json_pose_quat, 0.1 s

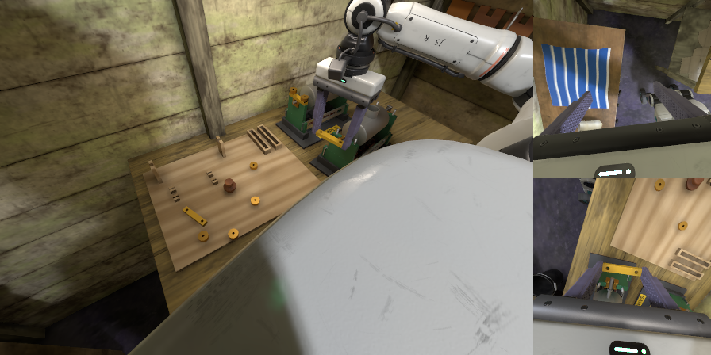R 312 -485 169, 0 1 -100, 100 1 0, 78. L 466 398 296, 0 0 -100, 0 -100 0, 128. Base. Head -46 50. Camera 123 -55 528, 45 -46 -77, -72 -70 0
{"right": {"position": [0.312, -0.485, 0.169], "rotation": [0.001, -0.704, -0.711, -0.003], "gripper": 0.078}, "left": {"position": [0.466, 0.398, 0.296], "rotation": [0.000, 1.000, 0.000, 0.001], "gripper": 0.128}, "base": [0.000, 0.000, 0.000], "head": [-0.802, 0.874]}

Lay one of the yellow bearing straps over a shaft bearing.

{"right": {"position": [0.298, -0.526, 0.180], "rotation": [0.000, -0.726, -0.687, 0.001], "gripper": 0.070}, "left": {"position": [0.466, 0.398, 0.295], "rotation": [0.000, 1.000, 0.000, 0.000]}}
